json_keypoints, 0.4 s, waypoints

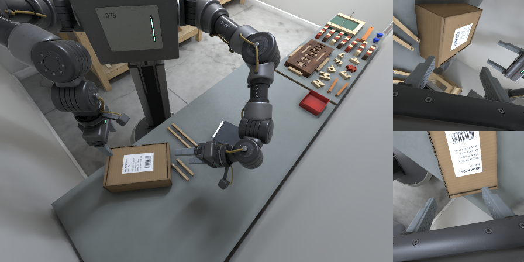R 540 -103 1073, 0 0 -100, 100 -6 0, 80. L 623 133 1038, -31 -82 -48, -3 -50 87, 80. Base. Camera 870 100 1594, -52 13 -84, 18 98 4
{"right": {"points": [540.6, -104.1, 1192.9, 489.9, -100.6, 1073.1, 590.2, -106.3, 1072.6]}, "left": {"points": [661.0, 231.0, 1096.5, 621.7, 107.9, 1081.8, 624.9, 158.1, 995.1]}, "base": [0.0, 0.0, 0.000]}

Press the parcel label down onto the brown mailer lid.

{"right": {"points": [538.9, -105.2, 1192.7, 488.2, -101.9, 1073.0, 588.5, -107.6, 1072.5]}, "left": {"points": [660.1, 230.2, 1097.6, 620.7, 107.2, 1082.8, 624.1, 157.3, 996.1]}, "base": [0.2, 0.0, 0.000]}
